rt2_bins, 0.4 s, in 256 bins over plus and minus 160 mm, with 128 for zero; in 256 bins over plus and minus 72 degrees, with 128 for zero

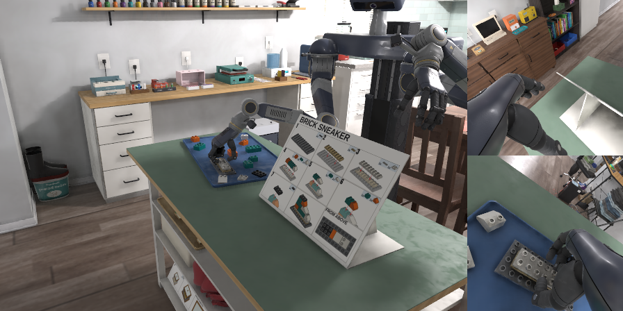R 582 -251 31, -1 0 -100, 94 -35 -1, 18, tips 17 23 107, 17 70 108, 6 43 73, -10 40 65, -21 39 58. L 441 368 316, 33 -17 -93, -56 -83 -5, 96, tips 15 12 123, 21 -106 124, 4 -106 125, -13 -107 122, -28 -104 102. Base. Camera 1365 814 569, -58 -73 -36, -78 62 -1

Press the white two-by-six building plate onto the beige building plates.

0 127 128 120 128 128 128 250 128 132 128 128 125 128 128 128 128 128 128 128 128 128 128 128 128 128 128 128 128 0 128 128 128 128 128 128 128 128 128 128 128 128 128 128 128 128 128 128
